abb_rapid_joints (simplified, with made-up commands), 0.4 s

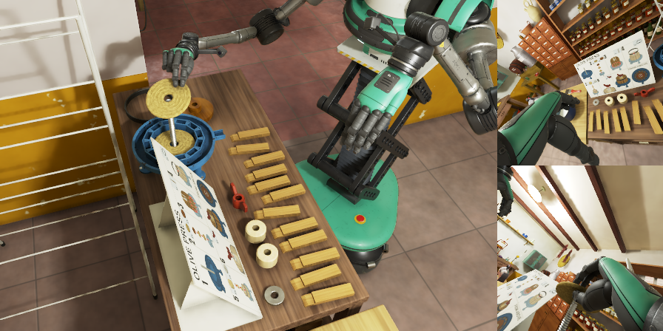R joints 31 30 -6 81 126 -38 -84, 657 -225 260, 71 60 -37, 29 24 93, 5, tips 15 38 124, 24 59 125, 6 58 125, -10 43 56, -22 42 51. L joints 76 44 -31 98 54 -105 28, 555 265 374, 0 0 -100, -100 0 0, 96, tips 15 12 123, 21 -106 124, 4 -106 125, -13 -107 122, -28 -104 102. Torso joints 271. Base. Camera 1222 583 1018, -48 -47 -74, -71 70 2
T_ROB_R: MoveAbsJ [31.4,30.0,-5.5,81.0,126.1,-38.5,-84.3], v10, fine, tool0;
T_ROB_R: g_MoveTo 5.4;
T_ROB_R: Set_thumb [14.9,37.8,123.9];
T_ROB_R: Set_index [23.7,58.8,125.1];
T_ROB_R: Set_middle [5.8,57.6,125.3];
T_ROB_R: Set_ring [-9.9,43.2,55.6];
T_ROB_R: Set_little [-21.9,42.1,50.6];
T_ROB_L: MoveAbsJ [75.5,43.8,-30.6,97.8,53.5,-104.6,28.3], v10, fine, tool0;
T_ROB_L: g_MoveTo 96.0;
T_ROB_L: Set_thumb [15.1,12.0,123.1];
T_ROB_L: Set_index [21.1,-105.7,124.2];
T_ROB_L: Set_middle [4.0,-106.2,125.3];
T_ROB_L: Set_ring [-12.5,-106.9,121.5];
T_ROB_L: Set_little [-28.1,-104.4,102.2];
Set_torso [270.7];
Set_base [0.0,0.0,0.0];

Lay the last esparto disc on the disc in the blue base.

T_ROB_R: MoveAbsJ [30.2,27.3,-4.0,78.0,126.5,-41.1,-88.8], v80, fine, tool0;
T_ROB_R: g_MoveTo 0.0;
T_ROB_R: Set_thumb [15.1,49.2,120.0];
T_ROB_R: Set_index [22.5,51.4,122.4];
T_ROB_R: Set_middle [5.7,50.6,122.0];
T_ROB_R: Set_ring [-10.0,43.4,55.4];
T_ROB_R: Set_little [-21.3,41.3,51.2];
